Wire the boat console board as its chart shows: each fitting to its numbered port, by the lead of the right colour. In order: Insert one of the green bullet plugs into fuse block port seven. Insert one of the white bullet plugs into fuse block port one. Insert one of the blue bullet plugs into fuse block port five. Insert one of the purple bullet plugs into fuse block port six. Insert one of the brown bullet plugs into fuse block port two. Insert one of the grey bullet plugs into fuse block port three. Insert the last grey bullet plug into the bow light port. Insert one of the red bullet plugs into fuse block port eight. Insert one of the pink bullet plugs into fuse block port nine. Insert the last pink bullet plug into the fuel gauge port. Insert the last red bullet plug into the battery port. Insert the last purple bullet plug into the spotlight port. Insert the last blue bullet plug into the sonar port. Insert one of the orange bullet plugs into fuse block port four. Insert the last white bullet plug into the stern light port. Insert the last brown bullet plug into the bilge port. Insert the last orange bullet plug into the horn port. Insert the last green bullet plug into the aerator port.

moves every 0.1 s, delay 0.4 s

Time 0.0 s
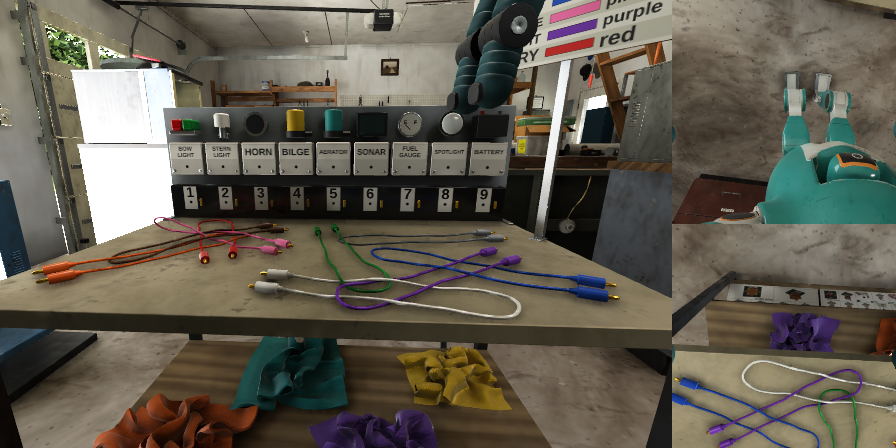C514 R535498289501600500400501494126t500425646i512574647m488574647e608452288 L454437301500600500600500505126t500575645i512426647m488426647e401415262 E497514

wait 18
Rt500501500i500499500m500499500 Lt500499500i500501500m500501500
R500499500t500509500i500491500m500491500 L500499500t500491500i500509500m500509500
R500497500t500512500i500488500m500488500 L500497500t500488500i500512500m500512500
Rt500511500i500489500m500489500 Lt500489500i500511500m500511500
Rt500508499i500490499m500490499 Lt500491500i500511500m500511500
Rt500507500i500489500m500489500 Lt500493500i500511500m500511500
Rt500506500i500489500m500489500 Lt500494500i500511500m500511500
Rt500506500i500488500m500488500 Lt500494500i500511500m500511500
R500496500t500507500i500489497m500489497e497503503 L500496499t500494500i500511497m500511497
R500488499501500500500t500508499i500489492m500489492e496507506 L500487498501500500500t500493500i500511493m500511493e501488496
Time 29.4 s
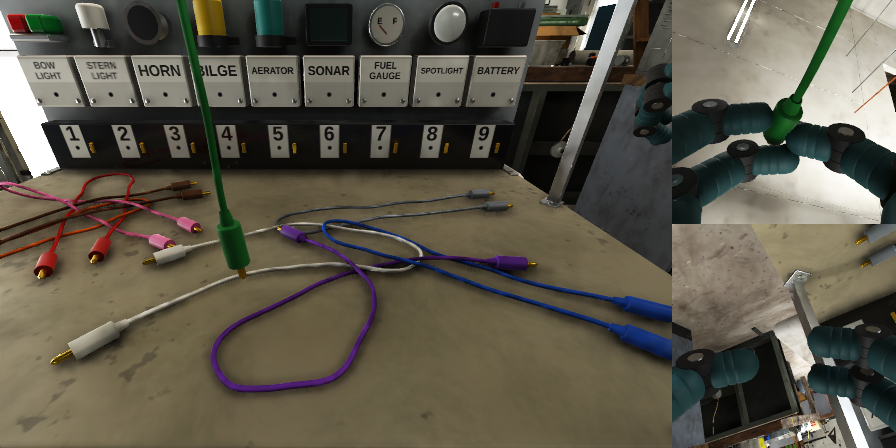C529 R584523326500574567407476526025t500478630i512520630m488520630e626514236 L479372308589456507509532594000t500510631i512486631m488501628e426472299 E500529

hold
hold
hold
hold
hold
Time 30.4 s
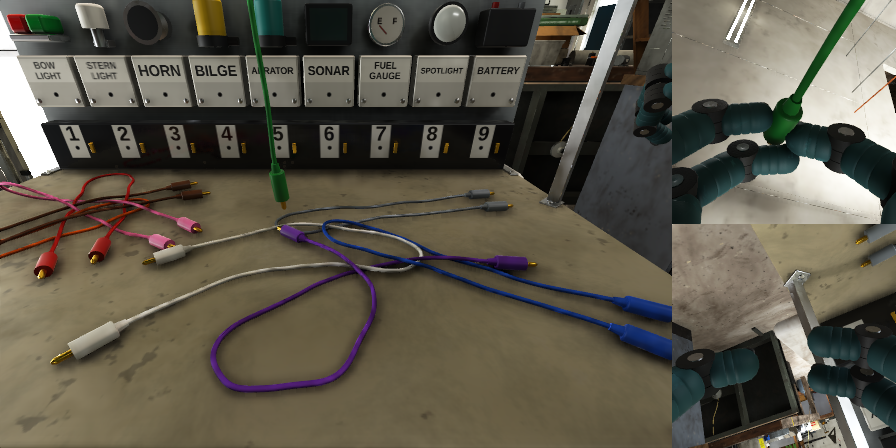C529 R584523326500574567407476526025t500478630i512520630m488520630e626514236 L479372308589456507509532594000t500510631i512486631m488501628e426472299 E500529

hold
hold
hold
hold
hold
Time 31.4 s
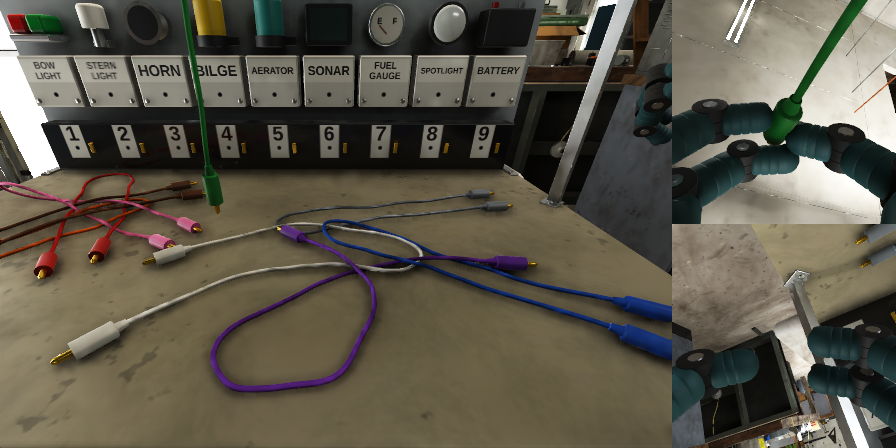C529 R584523326500574567407476526025t500478630i512520630m488520630e626514236 L479372308589456507509532594000t500510631i512486631m488501628e426472299 E500529

hold
hold
hold
hold
hold
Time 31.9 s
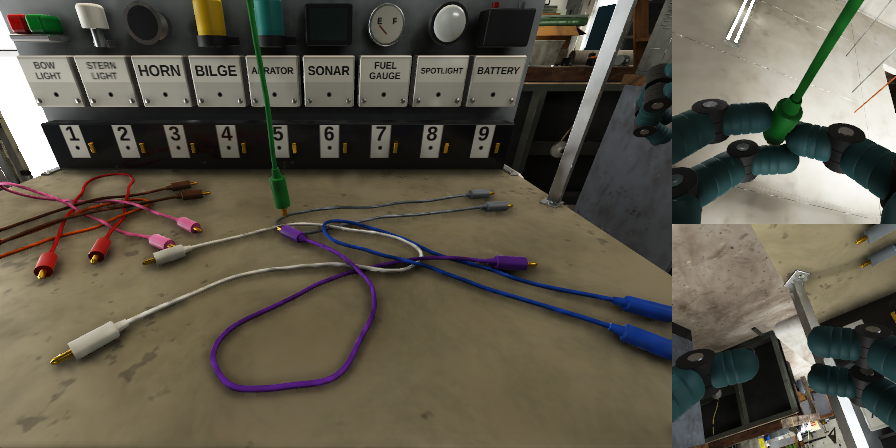C529 R584523326500574567407476526025t500478630i512520630m488520630e626514236 L479372308589456507509532594000t500510631i512486631m488501628e426472299 E500529

hold
hold
hold
hold
hold
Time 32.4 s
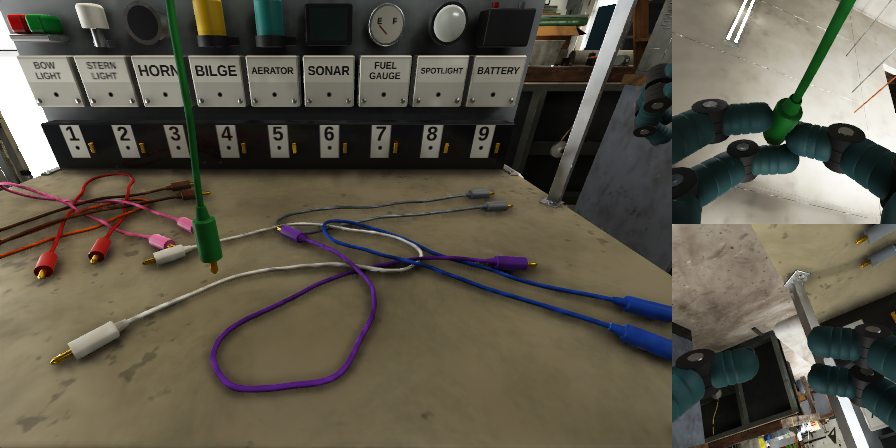C529 R584523326500574567407476526025t500478630i512520630m488520630e626514236 L479372308589456507509532594000t500510631i512486631m488501628e426472299 E500529

hold
hold
hold
hold
hold
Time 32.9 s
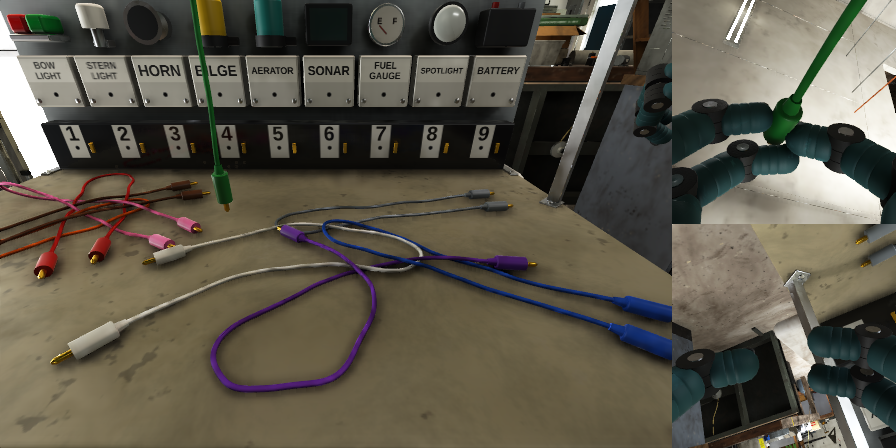C529 R584523326500574567407476526025t500478630i512520630m488520630e626514236 L479372308589456507509532594000t500510631i512486631m488501628e426472299 E500529

hold
hold
hold
hold
hold
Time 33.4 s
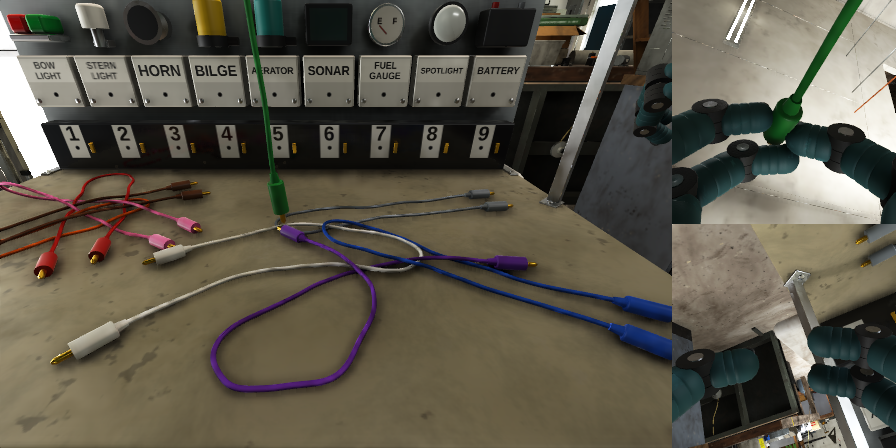C529 R584523326500574567407476526025t500478630i512520630m488520630e626514236 L479372308589456507509532594000t500510631i512486631m488501628e426472299 E500529

hold
hold
hold
hold
hold
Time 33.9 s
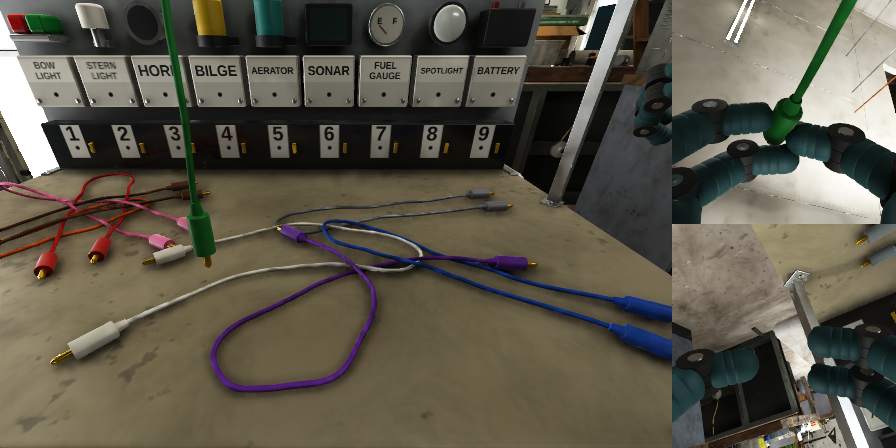C529 R584523326500574567407476526025t500478630i512520630m488520630e626514236 L479372308589456507509532594000t500510631i512486631m488501628e426472299 E500529

hold
hold
hold
hold
hold
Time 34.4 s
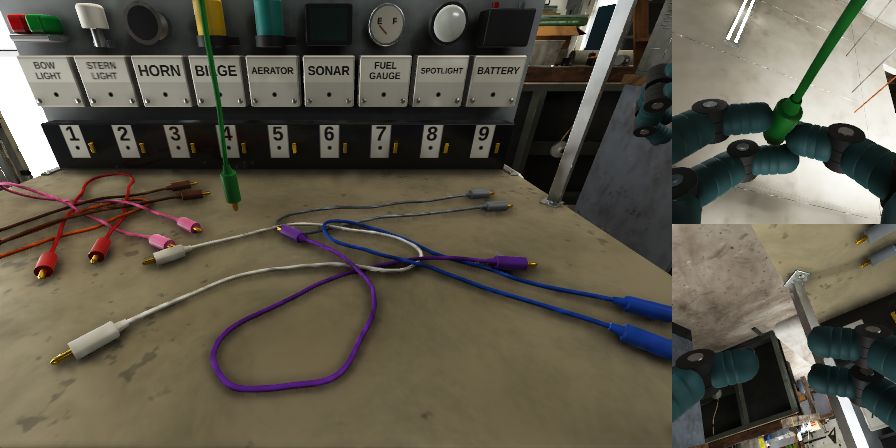C529 R584523326500574567407476526025t500478630i512520630m488520630e626514236 L479372308589456507509532594000t500510631i512486631m488501628e426472299 E500529

hold
hold
hold
hold
hold
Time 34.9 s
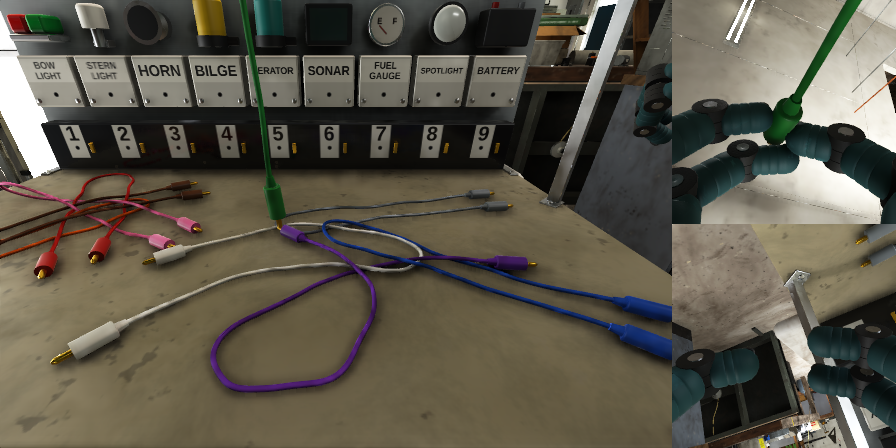C529 R584523326500574567407476526025t500478630i512520630m488520630e626514236 L479372308589456507509532594000t500510631i512486631m488501628e426472299 E500529

hold
hold
hold
hold
hold
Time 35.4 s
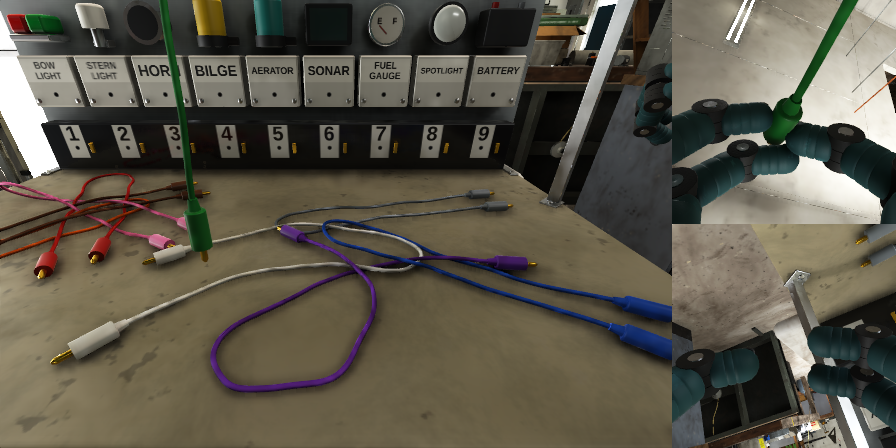C529 R584523326500574567407476526025t500478630i512520630m488520630e626514236 L479372308589456507509532594000t500510631i512486631m488501628e426472299 E500529

hold
hold
L490504497500500502500
L480507495500500504500
L475508494499500506500
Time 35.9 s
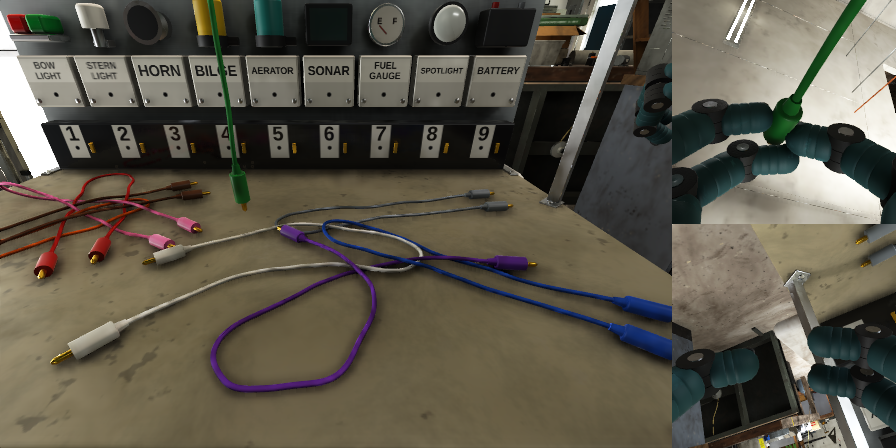C529 R584523326500574567407476526025t500478630i512520630m488520630e626514236 L479372308589456507509532594000t500510631i512486631m488501628e426472299 E500529

L475509494499499506500
L476509494500499506500
L477509494500499506500
L477508493499500506500
L476508493499500505500
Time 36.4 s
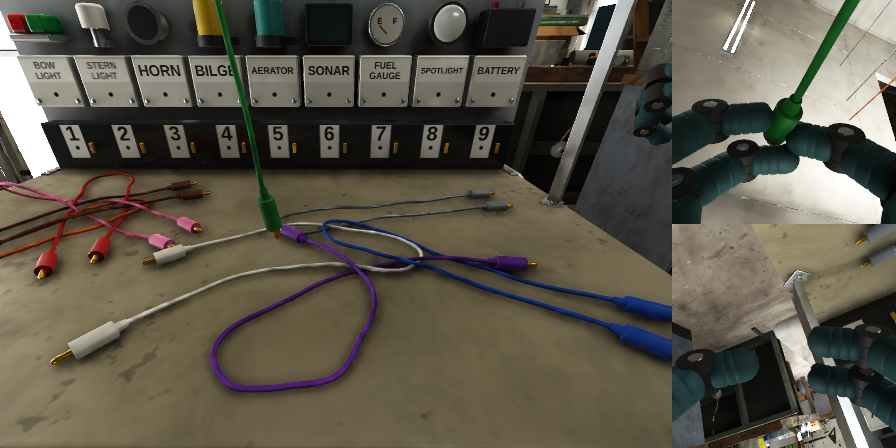C529 R584523326500574567407476526025t500478630i512520630m488520630e626514236 L471375306592462508506533594000t500510631i512486631m488501628e421472297 E500529

L477509494500499505500
L477509494500499506500
L477508494499499506500e487495494
L476508494499499506500e487496494
L477509494500500506500
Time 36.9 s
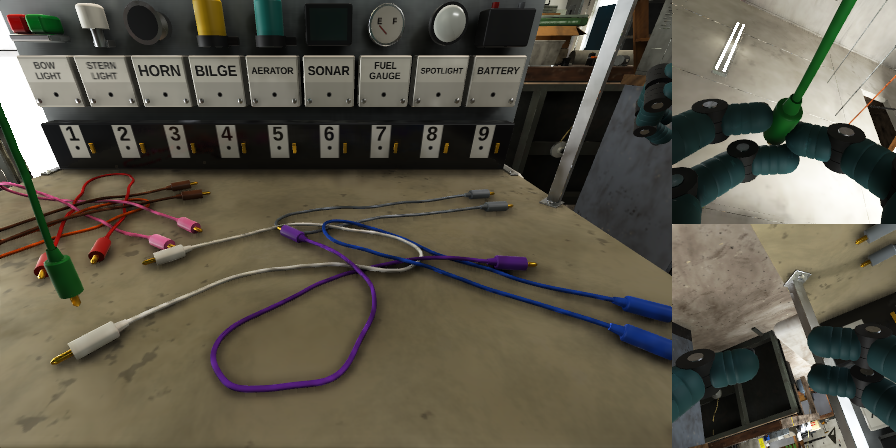C529 R584523326500574567407476526025t500478630i512520630m488520630e626514236 L458380302595471509501535594000t500510631i512486631m488501628e410471294 E500529

L480509495500500506500
L494511502499499505500
L511516510499499504500
L524523518499499506500
L530528523498499508500
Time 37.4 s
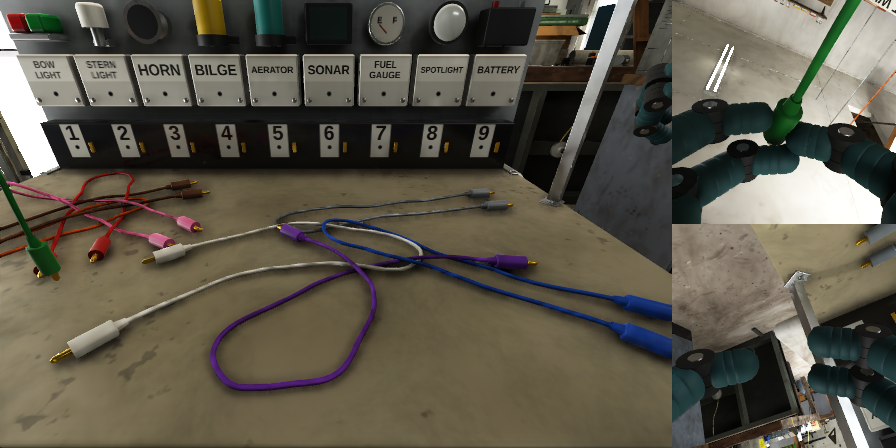C529 R584523326500574567407476526025t500478630i512520630m488520630e626514236 L446385299598482511496535594000t500510631i512486631m488501628e402470291 E500529

L532532524498499509500
L532536524498498509500
L531538524498497509500
L529540523497497510500
L526542522496497512500
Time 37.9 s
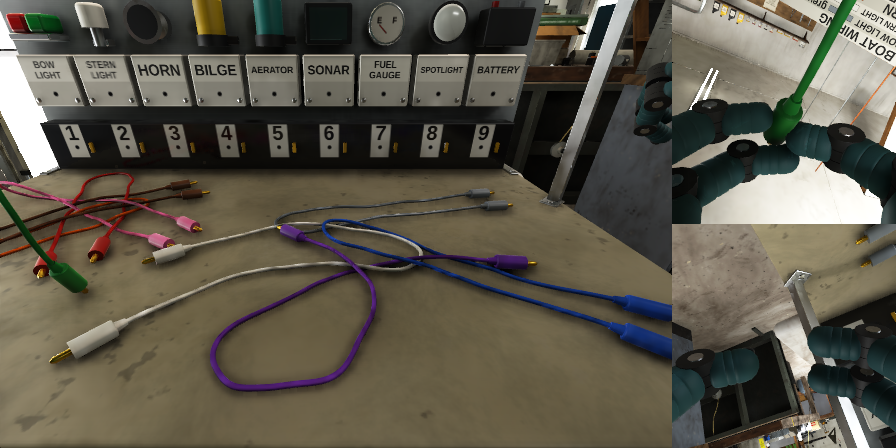C529 R584523326500574567407476527025t500478630i512520630m488520630e626514236 L455397307599494513490537592000t500510631i512486631m488501628e403474291 E500529

L524544520496496514500
L521546518495496515500
L519547517495495515500
L517547517495495515500t500491494i500514492m500502498
L517548516494495515500t500492495i500513492
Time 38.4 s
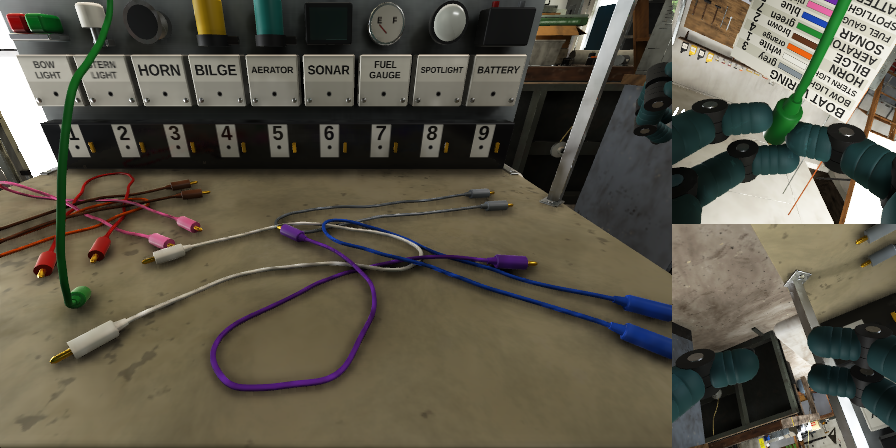C529 R584523326500574567407476527025t500478630i512520630m488520630e626514236 L470419320597514518478538590000t500510631i512486631m488501628e407483292 E500529

L517548516493495514500t500490494i500514492m500503498
L518548516493494514500t500491494m500502498
L518546516494492512500t500492495i500513492
L519544515494489510500t500491494i500514492
L519540514495487507500t500492495i500513492e510513500
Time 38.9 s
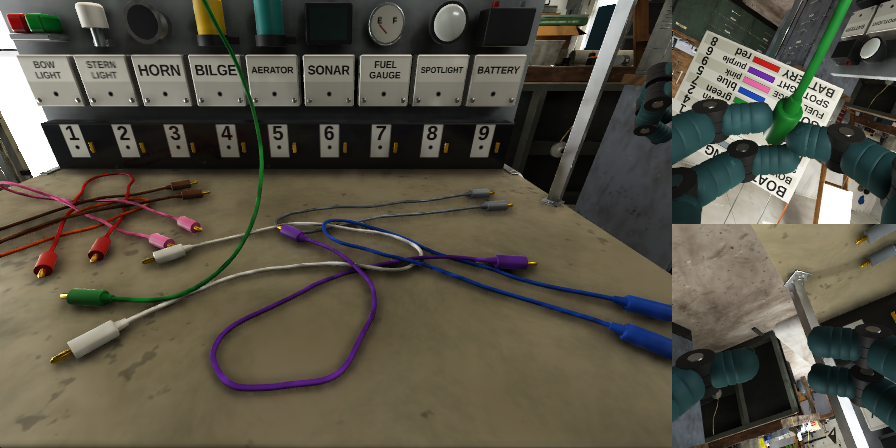C529 R584523326500574567407476527025t500478630i512520630m488520630e626514236 L480446329588542523460539583000t500510631i512486631m488501628e407488290 E500529

L518537513495485506500t500491494i500514492
L518536513495484505500t500492495i500513492
L519536513496483504500
L519536513496483503500
L520535513495484503500t500491494i500514492
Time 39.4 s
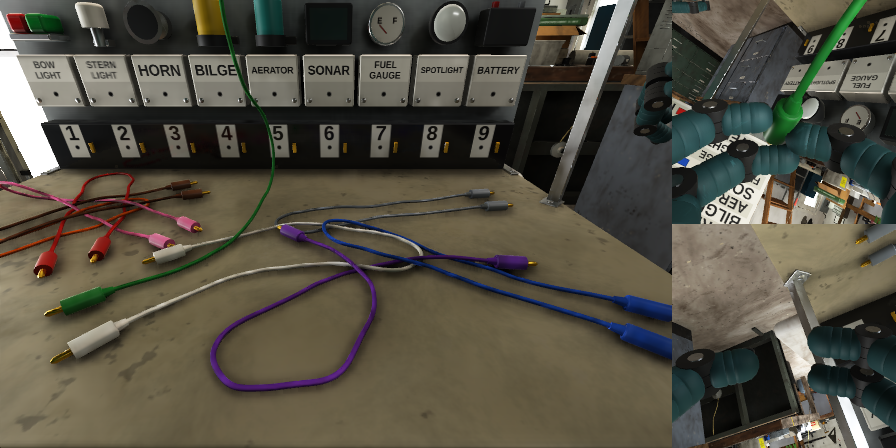C529 R584523326500574567407476527025t500478630i512520630m488520630e626514236 L490470338573560532438539569000t500510631i512486631m488501628e410493290 E500529

L520534514495484503500t500489493i500515491m500504497
L520535514495484503500t500491494i500514492m500502498
L520535514495484502500t500489493i500515491m500504497
L520535514495483502500t500487492i500517490m500505497
L519535514494483502500t500486490i500518489m500506495
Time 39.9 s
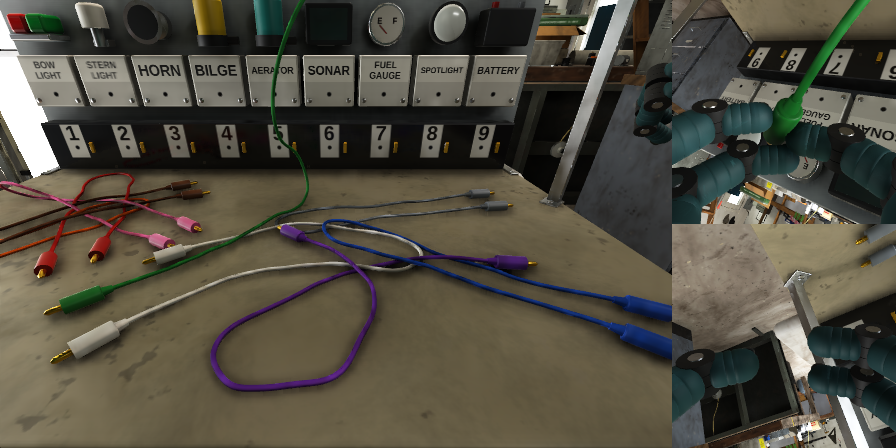C529 R584523326500574567407476527025t500478630i512520630m488520630e626514236 L500489345557568546418539543000t500510631i512486631m488501628e417499291 E500529

L519535514494484501500t500484489i500519488m500507495
L518536515495484501500t500483487i500520486m500508493
L517537516495484501500
L516537519495485500500i500521487m500508494
L514538522496487499500
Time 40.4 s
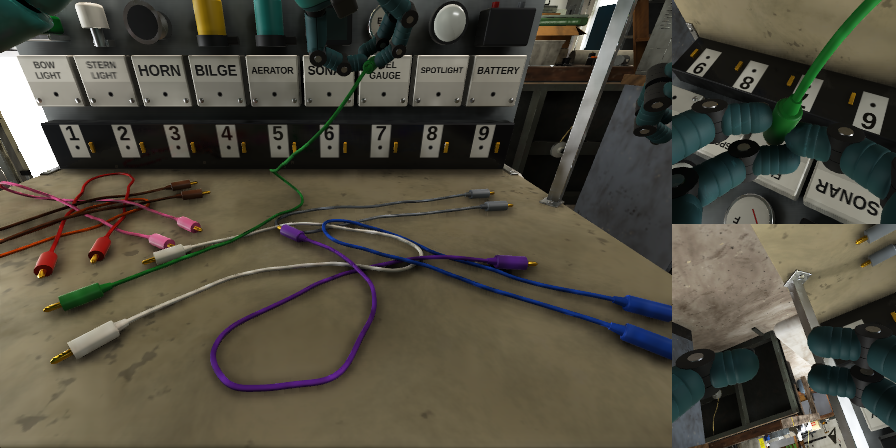C529 R584523326500574567407476527025t500478630i512520630m488520630e626514236 L510509354538575553408539511000t500509631i512486631m488502628e431503292 E500529

L509538524498489499500
L504535526500492499500
L501529527501494499500
L500522527500496500500
L500514525500498500500
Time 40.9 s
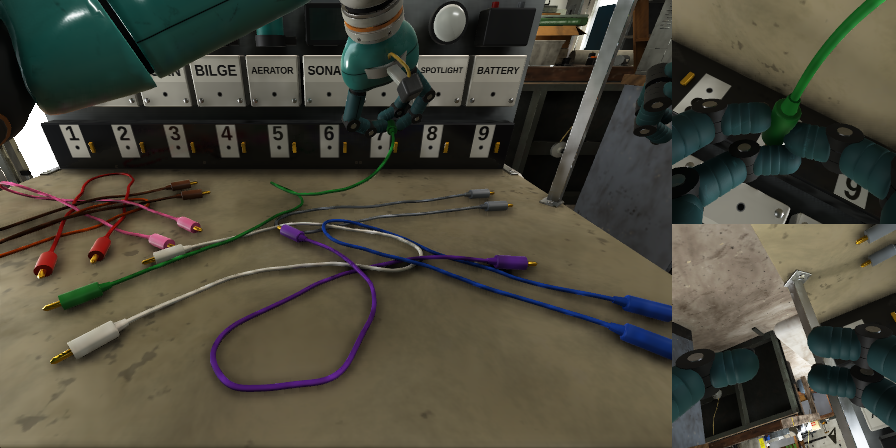C529 R584523326500574567407476527025t500478630i512520630m488520630e626514236 L519529364523581554409538482000t500509630i512486631m488502628e446506291 E500529

L500507521
L500503512
hold
Lt500487491i500519488m500506495
Lt500488493i500517490m500504497
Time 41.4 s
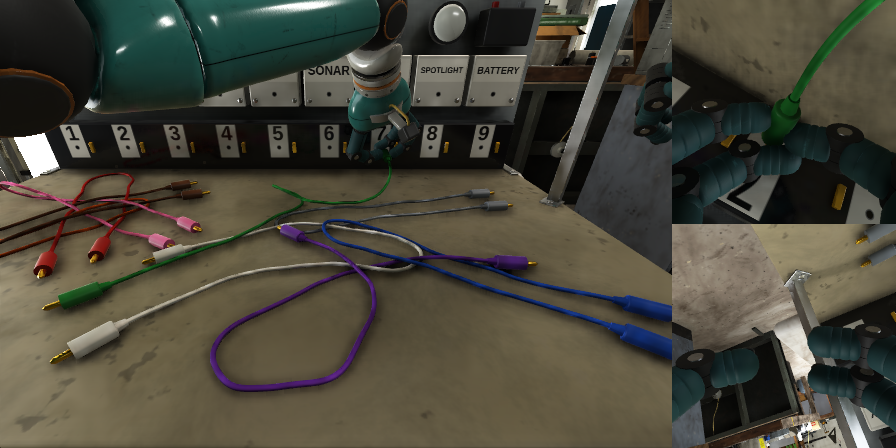C529 R584523326500574567407476527025t500478630i512520630m488520630e626514236 L519542378519581556411538474000t500509630i512486631m488502628e457503291 E500529

hold
hold
L499502506506500500500
L498503511510500500500
L498503510508500500500
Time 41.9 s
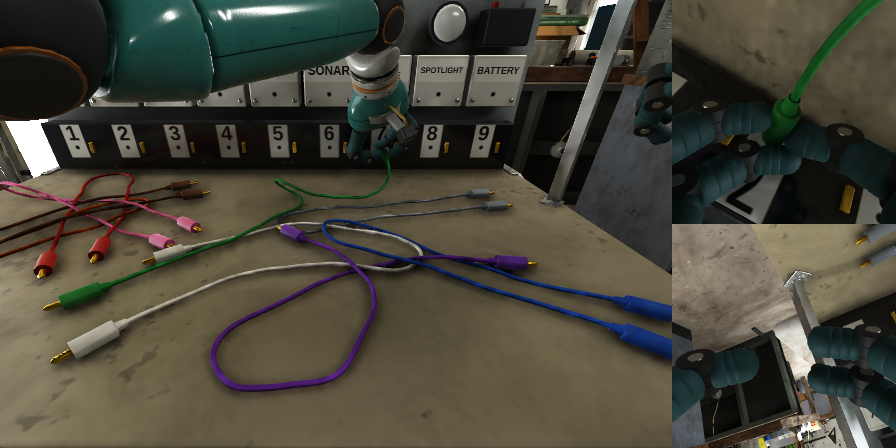C529 R584523326500574567407476526025t500478630i512520630m488520630e626514236 L519542380519580556411539475000t500509631i512486631m488502628e459501291 E500529

L500499507
L500500505
L501499504
L500497503
L500495504t500487491i500519488m500506495
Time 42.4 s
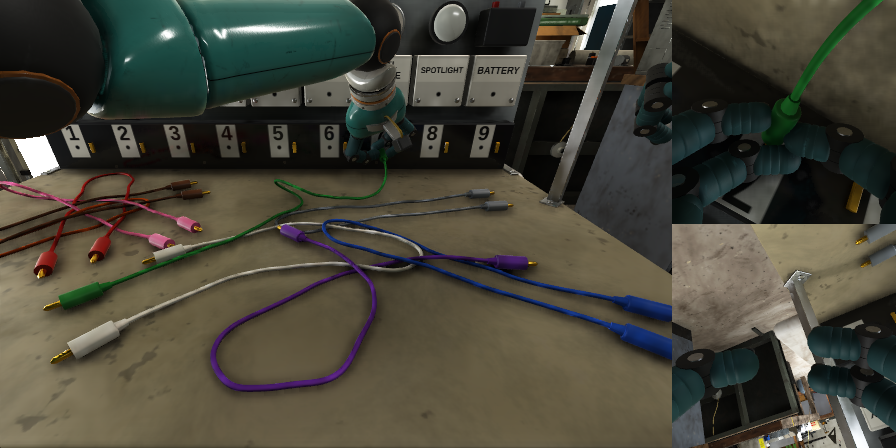C529 R584523326500574567407476526025t500478630i512520630m488520630e626514236 L519543384519574564411541479000t500509631i512486631m488502628e458503291 E500529

L500494505t500485490i500520487m500507494
L500494506t500483488i500521486m500508493
hold
hold
L500496504
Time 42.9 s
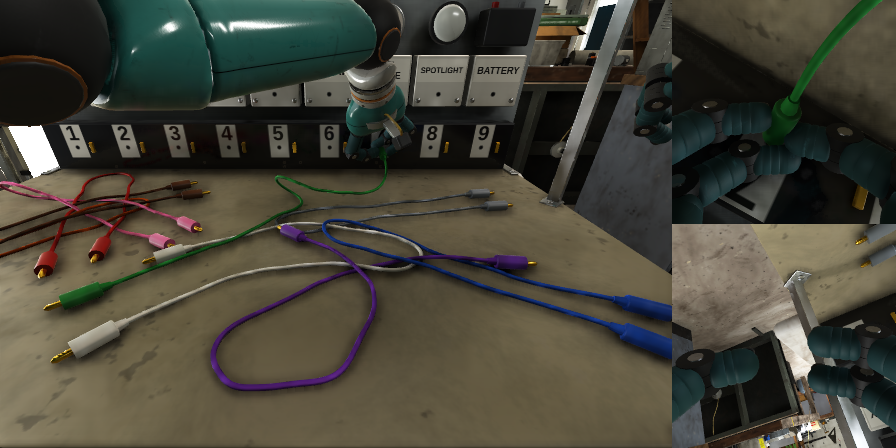C529 R584523326500574567407476526025t500478630i512520630m488520630e626514236 L519542385519575564411541479000t500509631i512486631m488502628e459501291 E500529

hold
hold
L500496505
L500496506t500487492i500517490m500506496
L500496505t500495497i500506497m500502498
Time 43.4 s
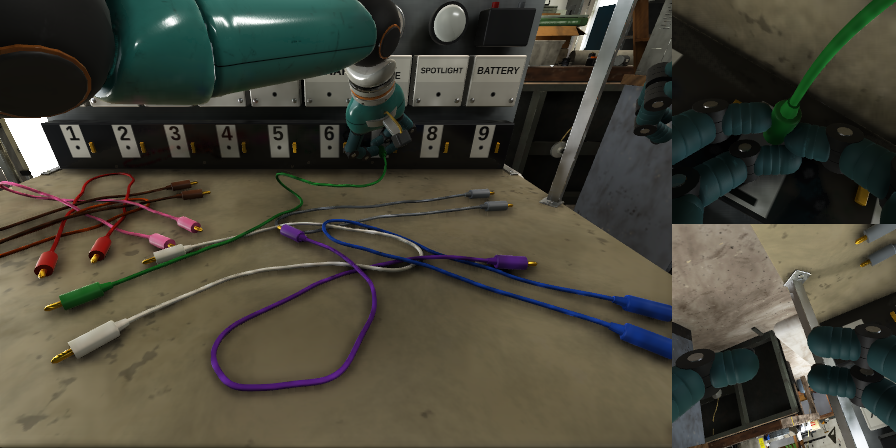C529 R584523326500574567407476526025t500478630i512520630m488520630e626514236 L519542385519575564411541478000t500509631i512487631m488502628e460500291 E500529

L500497503t500501500i500499500m500499500
L500497502t500502500i500498500m500497500
L500498501501499499500t500503500i500496500m500496500
L500499498502495496500t500504500i500495500m500494500
L500501494504491494500t500505500i500495500m500484502
L500503491505490493500t500504499i500499499m500483502
L500503491505490492500t500493499i500506499m500499503
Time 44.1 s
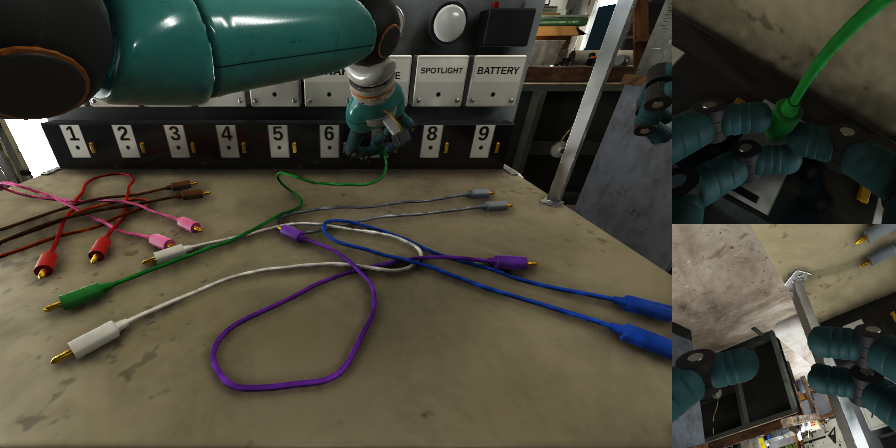C529 R584523326500574567407476526025t500478630i512520630m488520630e626514236 L519542385519574564411541479000t500510631i512486631m488502628e459501291 E500529

L500502492505489492500t500493499i500506500m500503502
L500502492505489493500i500505500m500504501
L501501495504494496500t500500499i500505500m500505500
Lt500495496i500505497m500505497
Lt500490493i500509495m500508495
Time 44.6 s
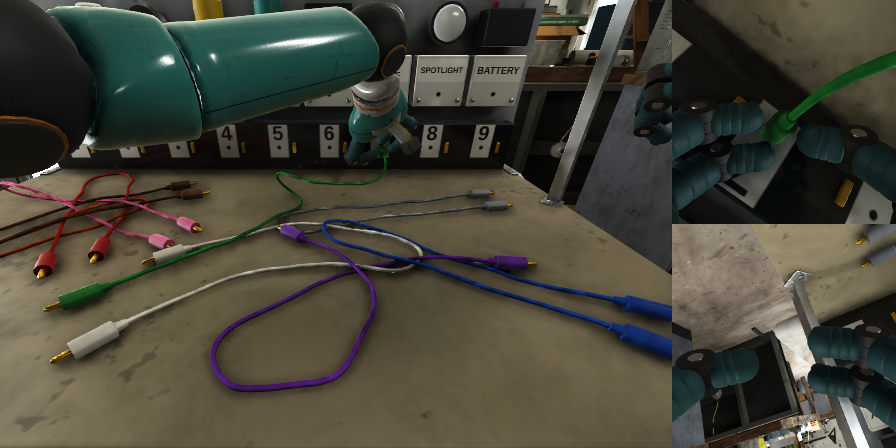C529 R584523326500574567407476526025t500478630i512520630m488520630e626514236 L519542383517567572420552470013t500515630i512482631m488487630e456508288 E500529

L500501501t500488492i500509494m500508494
L500500503t500492495i500507496m500505497
L500499505500500500500
L500498508t500493497
L500497511t500492496i500508496m500504498
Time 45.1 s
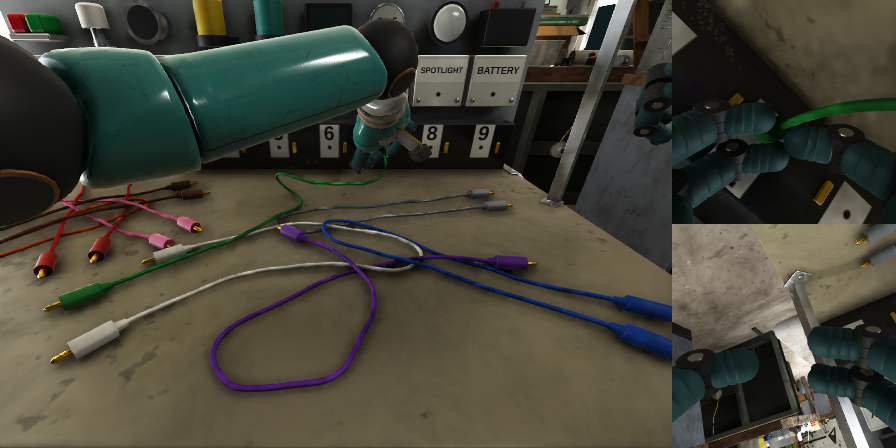C529 R584523326500574567407476526025t500478630i512520630m488520630e626514236 L519542381514563577427559465000t500507627i512489630m488497629e455512286 E500529

L500497512m500505498
L500497514
Lt500491497i500509497m500505498
L499498513t500491498i500507498m500503499
Lt500493500i500505499m500501500
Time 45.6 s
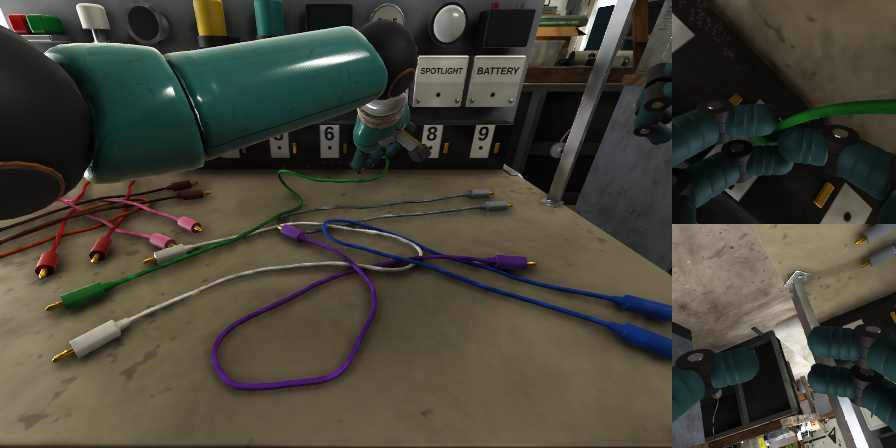C529 R584523326500574567407476526025t500478630i512520630m488520630e626514236 L519542382514563576427559465000t500506626i512489629m488499627e456512287 E500529

Lt500496501i500503500m500499501
Lt500498503i500501501m500497502
hold
L498499514
L497500514
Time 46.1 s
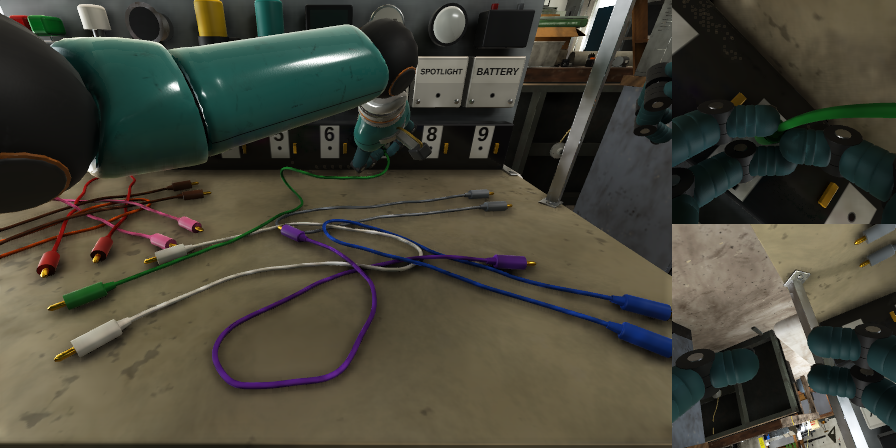C528 R584523326500574567407476526025t500478630i512520630m488520630e626514236 L519542382514563576427559465000t500507625i512490628m488500627e457511287 E500529

L497501512
L497502512
L496503512
hold
hold
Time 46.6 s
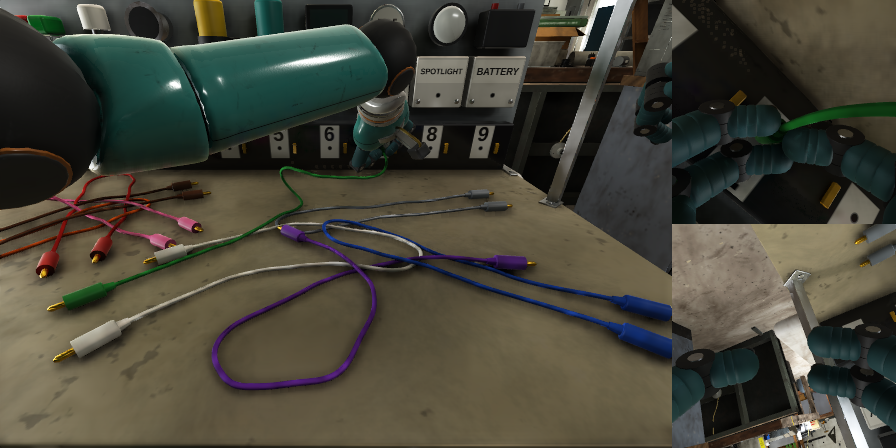C528 R584523326500574567407476526025t500478630i512520630m488520630e626514236 L519542383514563576427559465000t500508626i512490628m488498628e457511287 E500529

hold
hold
R491502500500499500500 L499501506t500498502i500500501m500498501
R480503497500497500500 L499500502500500500500t500501503i500498502m500495502
R470504494500492500500 L500500501t500508503i500494502m500488502
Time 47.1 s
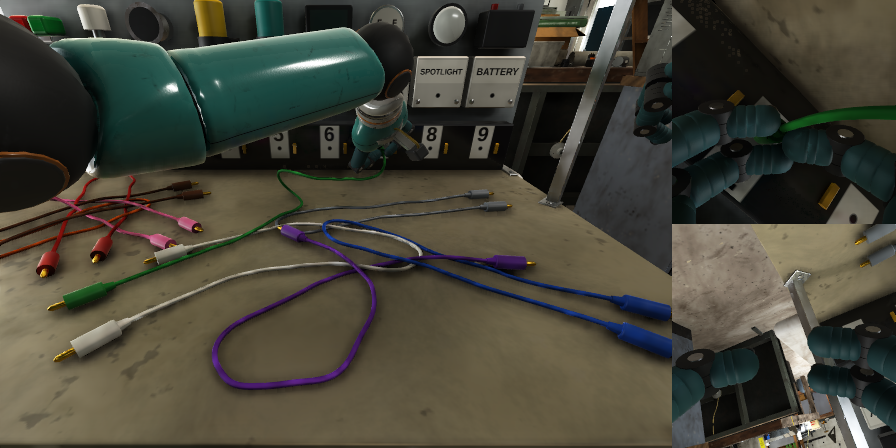C528 R584523326500574567407476526025t500478630i512520630m488520630e626515236 L519542383515563577427559466000t500508626i512490628m488498628e457511287 E500529

R465504491500487500500 L500499501t500513503i500490502m500483502
R466503490500484500500 L500492496t500512502i500490502
R469503491500482499500 L498485489t500508501i500490502m500486502
R470503492500481499500 L491481479i500496501m500494501
R471503492500481500500e497502503 L483480471500500501500i500499500m500498500
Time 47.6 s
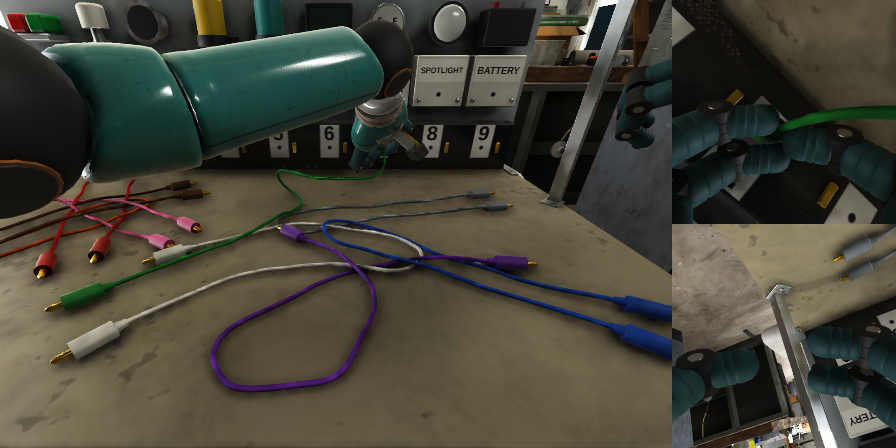C529 R576524324496574567405476521025t500478630i512520630m488520630e625515238 L518542382515562577427559466000t500509628i512489629m488495628e456512286 E500529

R471502492500481500500 L473484466499501503500m500501500
R471502492500481500500 L466489465498502504500
R471503493501482500500 L461493466497502505500
R471504493501482500500 L458494468497502506500
R471503493500481499500 L455495472498502506500
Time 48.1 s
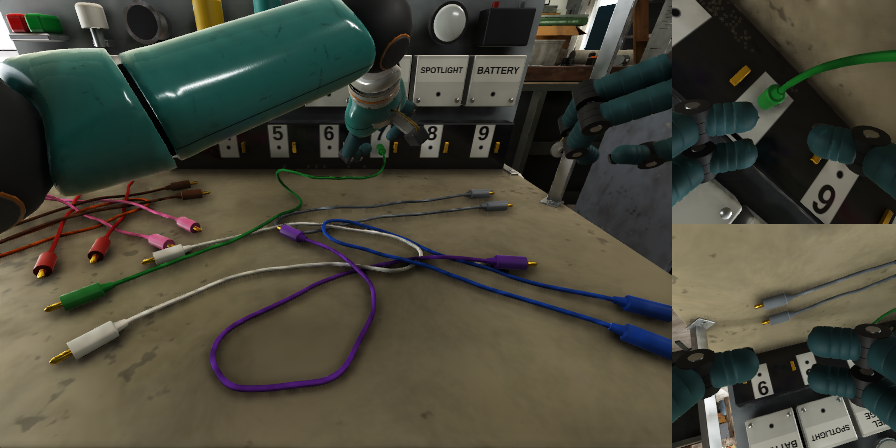C529 R558526319475574562403477489025t500478630i512520630m488520630e624516240 L515534374514562577427559466026t500522630i512479631m488478631e448516285 E500529

R471502492500481499500 L453495475498502505500e457502489
R471502492500481500500 L451494478497502505500
R470503493501481500500 L450494480497502506500
R470503493501482500500e487505516 L450494481497502506500
R470503493500482500500e486505517 L450494482498502506500
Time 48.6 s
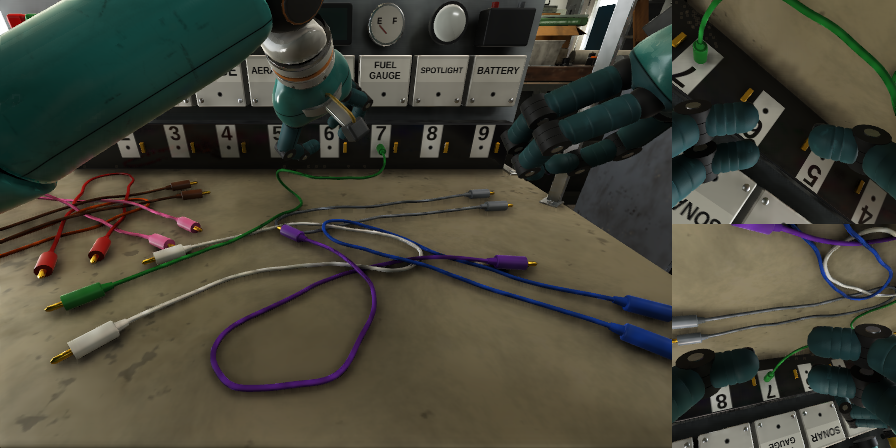C529 R542528314456574551413478456025t500478630i512520630m488520630e622516245 L493530356512566574421551467026t500522630i512479631m488479631e428523279 E500529

R471503493500481500500e486503519 L450493482498502506500
R470503493501481500500e485502520 L449493482498502506500
R470503493501482500500e483502520 L450494482498502505500
R470502493500482500500e481502520 L450493482498503505500
R470503492500481500500 L450494482498502506500
